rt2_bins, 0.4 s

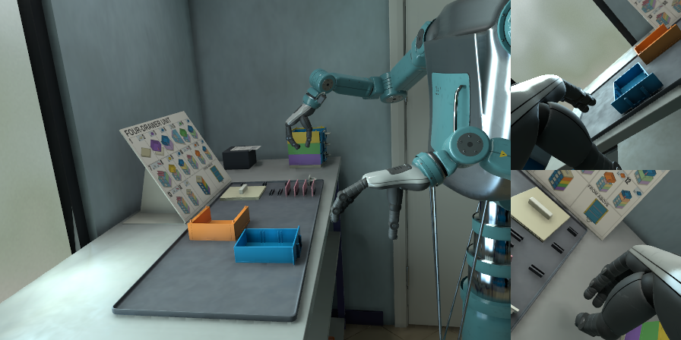R 452 -408 922, -10 2 -99, 96 -26 -11, 18, tips 15 25 124, 21 59 125, 4 58 125. L 388 243 883, 42 0 -91, -91 0 -42, 96, tips 15 12 123, 21 -106 124, 4 -106 125. Base. Camera 549 985 1184, 4 -97 -23, -100 -2 -9

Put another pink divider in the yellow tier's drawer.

0 155 191 102 125 117 134 227 128 131 128 127 128 128 128 129 128 128 128 128 128 128 128 0 128 128 128 128 128 128 128 128 128 128 128 128
